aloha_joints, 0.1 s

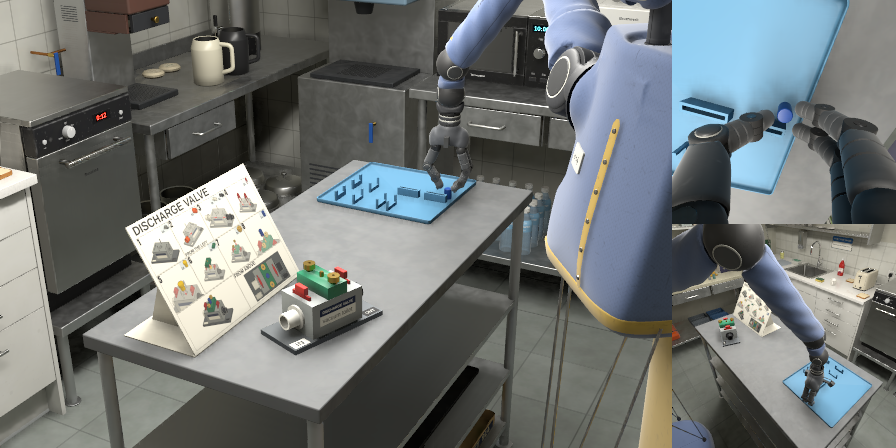R joints 21 119 -84 99 -27 19 -73, 162 -961 52, 0 0 -100, -92 40 0, 24, tips 0 -24 176, 15 23 178, -15 22 178. Torso joints 821. Base. Camera 775 1456 1025, -11 -91 -40, -99 13 -2
[0.362, 2.082, -1.467, 1.730, -0.479, 0.327, -1.271, 0.15, 0.000, -0.024, 0.176, 0.015, 0.023, 0.178, -0.015, 0.022, 0.178, 0.821, 0.000, 0.000, 0.000]

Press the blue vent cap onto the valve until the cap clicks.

[0.358, 2.063, -1.471, 1.720, -0.475, 0.316, -1.269, 0.15, 0.000, -0.023, 0.176, 0.015, 0.022, 0.178, -0.015, 0.021, 0.178, 0.821, 0.000, 0.000, 0.000]
